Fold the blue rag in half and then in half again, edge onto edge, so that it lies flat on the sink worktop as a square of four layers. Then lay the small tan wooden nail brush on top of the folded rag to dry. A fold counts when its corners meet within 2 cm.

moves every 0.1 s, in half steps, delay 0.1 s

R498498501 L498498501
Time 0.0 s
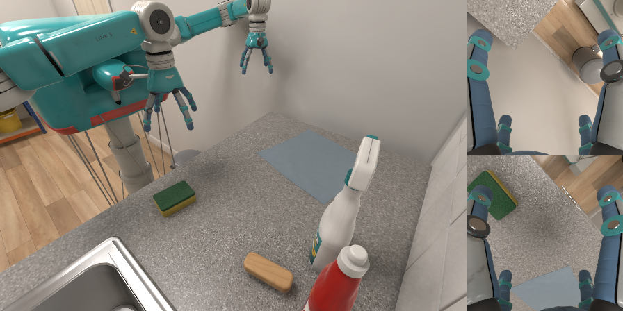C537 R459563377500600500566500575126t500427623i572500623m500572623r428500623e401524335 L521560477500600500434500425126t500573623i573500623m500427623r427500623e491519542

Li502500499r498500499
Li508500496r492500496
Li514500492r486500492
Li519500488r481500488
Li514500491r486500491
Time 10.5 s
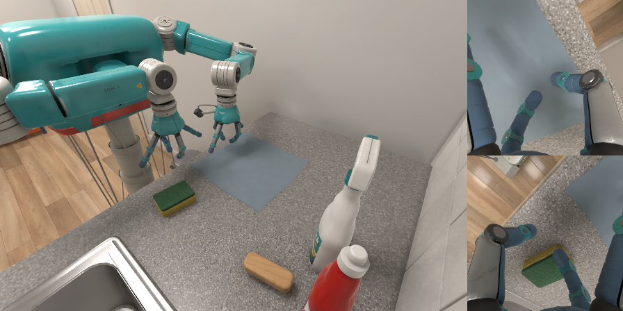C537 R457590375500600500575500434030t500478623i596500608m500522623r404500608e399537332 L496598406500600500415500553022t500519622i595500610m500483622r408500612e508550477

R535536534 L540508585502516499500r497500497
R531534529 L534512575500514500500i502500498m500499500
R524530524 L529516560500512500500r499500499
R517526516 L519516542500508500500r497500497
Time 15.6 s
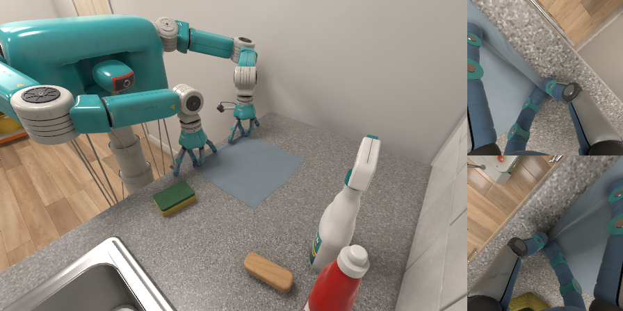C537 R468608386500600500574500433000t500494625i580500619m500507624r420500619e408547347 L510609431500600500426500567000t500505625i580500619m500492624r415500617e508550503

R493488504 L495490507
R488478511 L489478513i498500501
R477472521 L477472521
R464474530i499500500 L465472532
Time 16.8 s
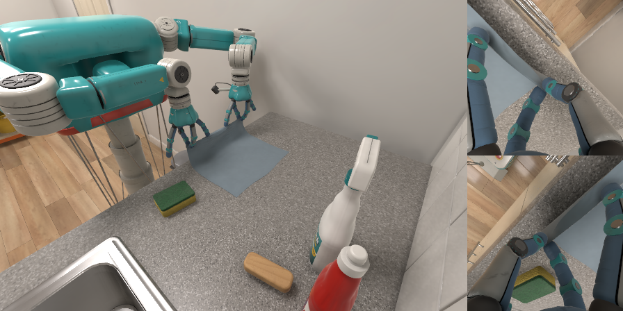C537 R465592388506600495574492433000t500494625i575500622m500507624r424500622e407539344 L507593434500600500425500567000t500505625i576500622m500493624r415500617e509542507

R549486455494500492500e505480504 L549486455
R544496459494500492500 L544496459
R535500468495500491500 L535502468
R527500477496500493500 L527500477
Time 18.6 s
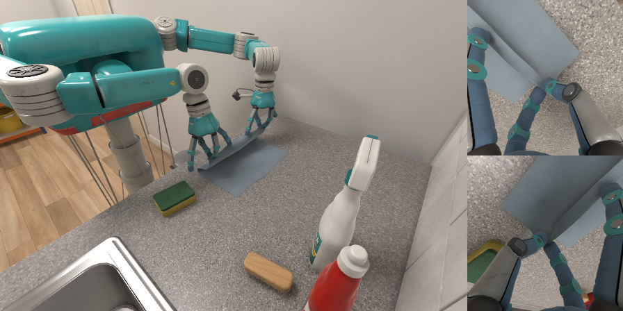C537 R484592372517598488573480435000t500494625i575500622m500507624r424500622e409536347 L525593417500600501425499567000t500505625i576500622m500493624r415500617e510543489

R538526469496500493500 L537528467
R534530469496500493500 L535530468
R531532473495500494500 L532530470
R526530480496500493500 L525530478
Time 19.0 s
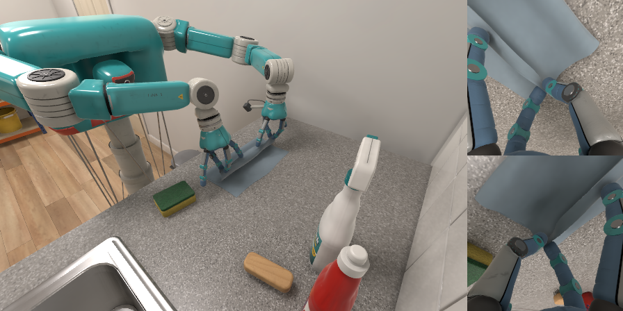C537 R493599364521597485572474435000t500494625i575500622m500507624r424500622e412540354 L534600409500600501425499567000t500505625i576500622m500493624r415500617e509545476

R519524485497500495500 L517528485
R511518490 L509520491
R503512496 L503512496
R499506498 L500506500
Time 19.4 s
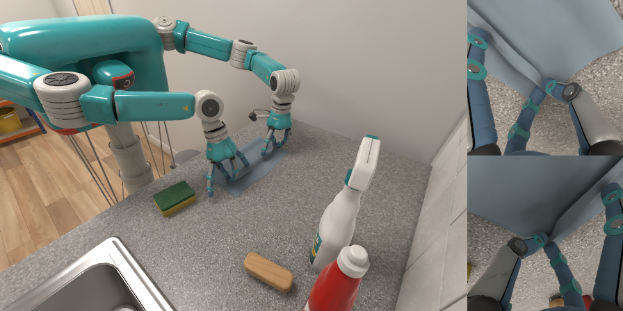C537 R496604362523596484571472436000t500494625i575500622m500507624r424500622e413542357 L537605407500600501425500567000t500505625i576500622m500493624r415500617e507547472

hold
hold
R499496503 L499496503
Rt500516491m500480488
Rt500509494i505500497m500487492r495500497 Lt500492494i505500497m500512492r498500498
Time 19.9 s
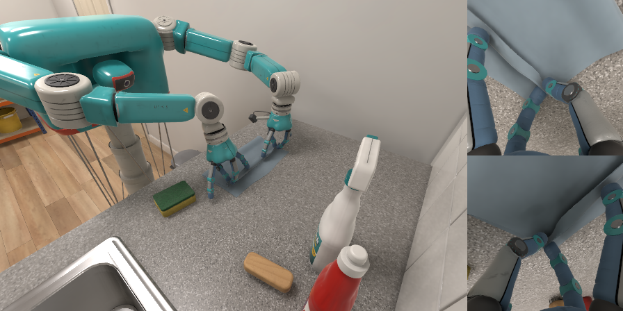C537 R496605361523596484571472436000t500494625i575500622m500507624r424500622e413543357 L537606407500600501425500567000t500505625i576500622m500493624r415500617e507548472

Rt500495497i512500494m500503497r488500493 Lt500506497i514500492m500497497r495500496
Rt500484500i516500491m500513499r482500488 Lt500515498i514500492m500487499r490500492
Rt500484499i512500492m500516500r484500489 Lt500517499i512500492m500485500
Ri509500493 Lt500512501i509500493r493500494
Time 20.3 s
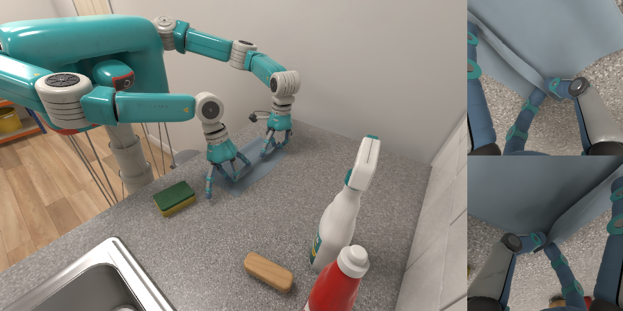C537 R496605361523596484571472436007t500489623i586500617m500509622r414500616e413543357 L537606407500600501425500567007t500511622i586500616m500490621r411500614e507548472

Rt500496499i504500497m500507500r495500496 Lt500505501i507500494
Ri507500494m500502500 Lm500498501
Ri503500497
Ri502500498 Lt500499500
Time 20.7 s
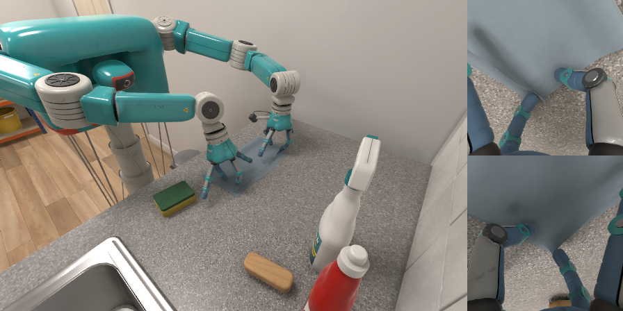C537 R496605362523596484571472436031t500478623i594500611m500522623r404500609e413543357 L537606407500600501425500567031t500522623i595500609m500478623r404500609e507548472

R498496501i501500499 L498494501
R498486501 L498486501
R498474501 L498474501
R498462501 L498462501
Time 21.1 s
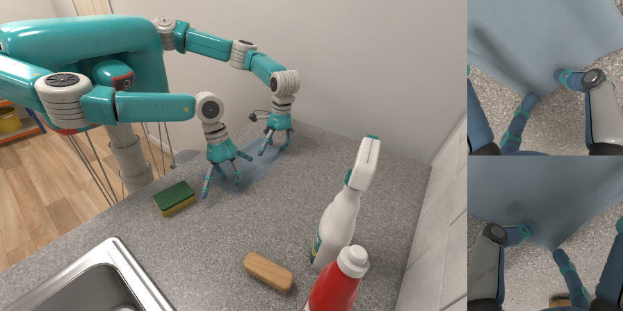C537 R496603362523596484571472436030t500478623i596500609m500522623r404500609e413542357 L537604407500600501425500567030t500522623i596500608m500478623r404500608e508546472

R498456501 L500456500
R498458501 L500458500
R498466501 L498464501
R498478501e504484498 L498478501
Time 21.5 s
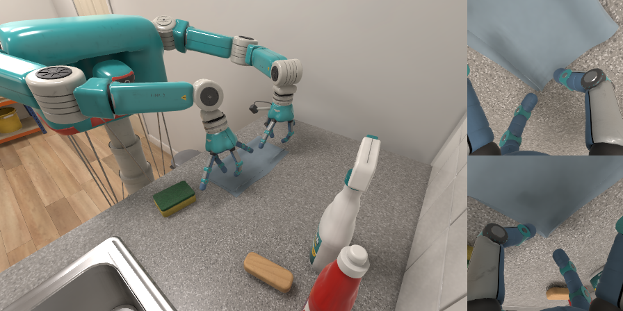C537 R496595362523596484571472436030t500478623i596500608m500522623r404500609e413538355 L537596407500600500425500567030t500521623i596500608m500478623r404500608e508542473

hold
hold
hold
hold
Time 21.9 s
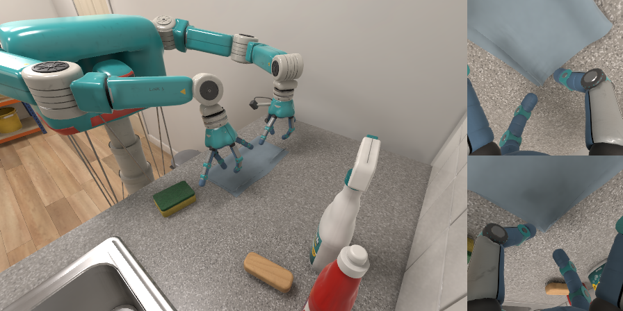C537 R496593361523596484571472436030t500478623i596500608m500522623r404500609e413536355 L537594407500600500425500567030t500521623i596500608m500478623r404500608e509542473

R484484490502500504500 L496496500500494500500t500504500m500496500
R468470478503498505500 L489494497500488500500t500512500m500488500
R453456466504494507500 L484494490500482500500t500519500m500480500
R442450458506492511500 L482494487500476500500t500516500
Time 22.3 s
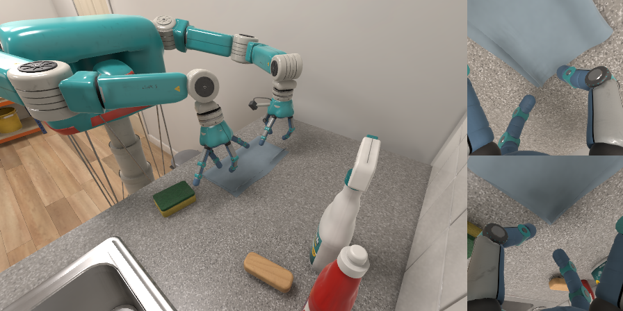C537 R492590358521597486573475436030t500478623i596500608m500522623r404500609e411535350 L536594406500600501421500562044t500529624i596500608m500472624r404500608e508542473

R435444453504484512500 L479494486500468500500
R430442451501474511500e444468427 L474494484500462500500
R428444447497462508500e435466428 L469496480500458500500
R428446447494452505500 L467496479500454500500
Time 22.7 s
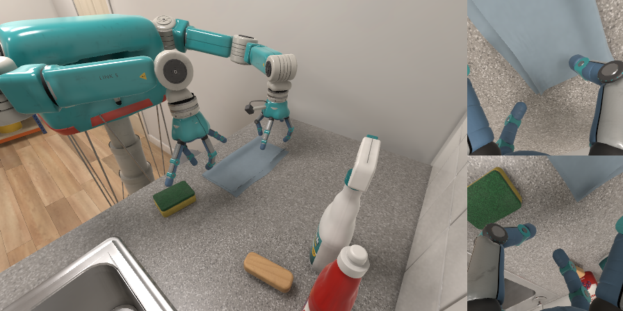C537 R478578348516598490584481448030t500478623i596500608m500522623r404500609e401529335 L531594402500600501408500540070t500542623i596500608m500458623r404500608e508542471

R436458454490446503500 L467498479500454500500
R445468463487442500500 L469500480500454500500
R454478472484440499500 L470500482500458500500
R462482475481440498500 L473500482500460500500e492516484
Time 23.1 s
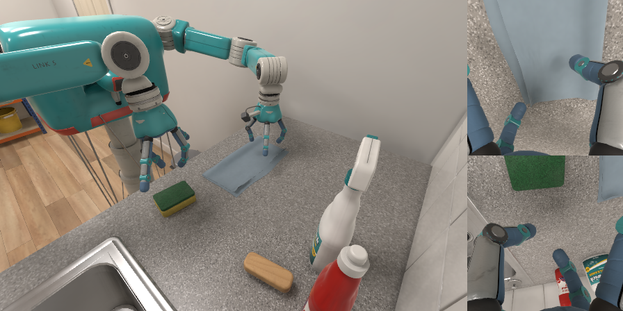C537 R463570337520597488598479494030t500478623i596500608m500522623r404500609e385524320 L524594397500600501400500503070t500542623i596500608m500458623r404500608e507544466

R466486477480442497500 L474502484500462500500
R467488479478442498500 L474506484500460500500
R467490479477442499500 L470506482500458500500
R467490479477442499500 L468508478500454500500
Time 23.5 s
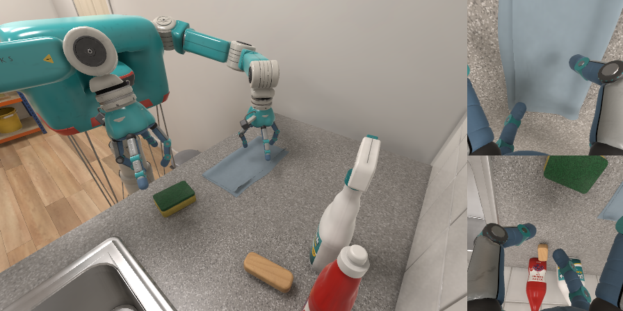C537 R457567333527595483592480534030t500478623i596500608m500522623r404500609e377523316 L519596393500600501403500477070t500542623i596500608m500458623r404500608e505547464

R467490479478444500500 L465514475500450500500
R467488479478450500500e453486484 L462518475498444501500
R474492484482462500500e462488488 L464520478498448501500
R481494490487476500500e474490493 L470518482500458500500
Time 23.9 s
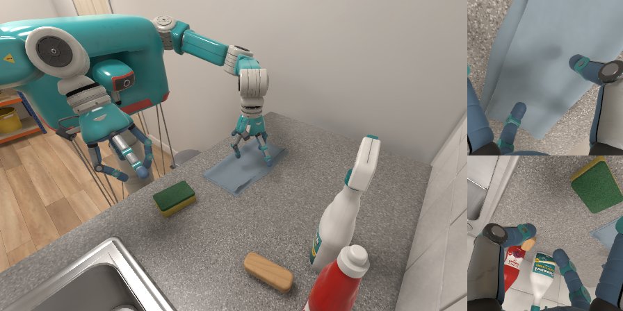C537 R451566328535591479571489570030t500478623i596500608m500522623r404500609e366521311 L512599388500600500418500442070t500542623i596500608m500458623r404500608e503550460

R488496495494488501500e485496497 L477518487500468500500
R494496497498496501500 L485512492500478500500
L491504496500488500500
hold
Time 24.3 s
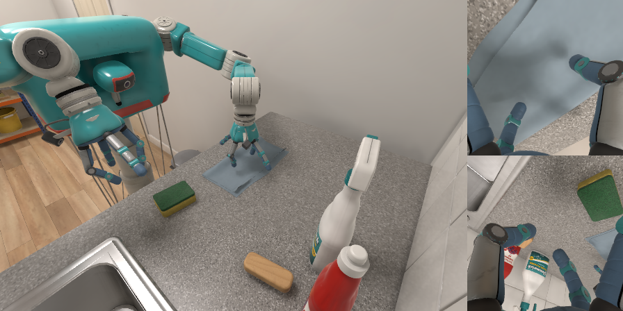C537 R449566326536591479565492576030t500478623i596500608m500522623r404500609e362520310 L508603385500600500433500426070t500542623i596500608m500458623r404500608e500553457

R498496501
hold
L501498502
L501510502
L500522500
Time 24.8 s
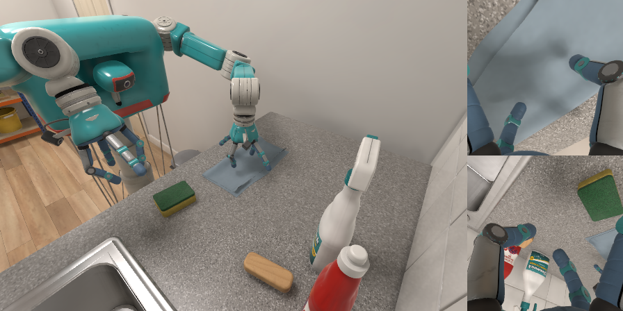C537 R449565326536591479565492576030t500478623i596500608m500522623r404500609e362519310 L508604385500600500433500426070t500542623i596500608m500458623r404500608e500554456

L498524501
L498520501
L498512501
L498506501
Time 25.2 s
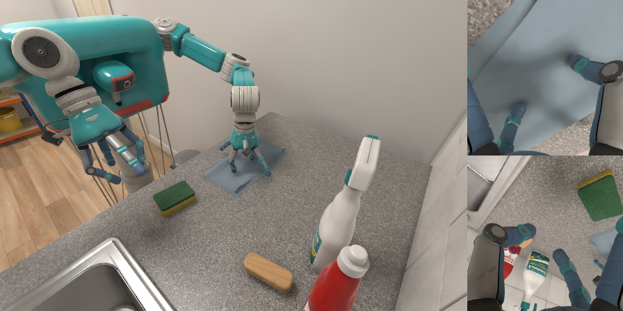C537 R449565326536591479565492576030t500478623i596500608m500522623r404500609e362519310 L508609385500600500433500426071t500542623i596500608m500458623r404500608e499556456

hold
hold
Lm500501500
hold
L498500501
hold
Lm500501501
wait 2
L498502501498506501500
